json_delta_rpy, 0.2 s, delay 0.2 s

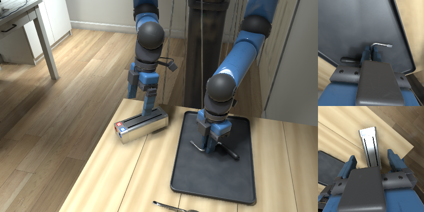R 447 -112 118, 16 -15 -97, -67 -74 0, 94. L 472 124 17, 3 -4 -100, -63 -78 1, 12. Camera 1066 157 648, -74 -24 -63, -30 95 -1

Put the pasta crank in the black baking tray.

{"left": {"position": {"x": -0.1, "y": 0.0, "z": 3.1}, "grip": 0.30}}
